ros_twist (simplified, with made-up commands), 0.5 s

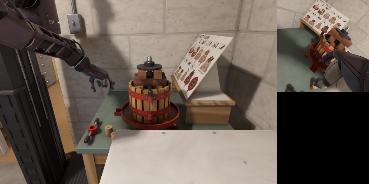R 331 -170 195, 3 15 -99, 100 5 3, 54, tips 12 6 104, 20 73 106, 5 72 105, -8 34 56, -18 33 50. Base. Camera 458 -782 423, 3 93 -38, 100 -5 -3

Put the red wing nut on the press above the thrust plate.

twist: {linear: {x: -0.099, y: -0.054, z: -0.179}, angular: {x: -0.15, y: 0.04, z: -0.19}}
gripper: {position: 0.055}
thumb: {thumb_x: 0.000, thumb_y: 0.000, thumb_z: 0.000}
index: {index_x: 0.000, index_y: 0.000, index_z: 0.000}
middle: {middle_x: 0.000, middle_y: 0.000, middle_z: 0.000}
ring: {ring_x: 0.000, ring_y: 0.000, ring_z: 0.000}
little: {little_x: 0.000, little_y: 0.000, little_z: 0.000}
cmd_vel: {linear: {x: 0.000, y: 0.000}, angular: {z: 0.000}}
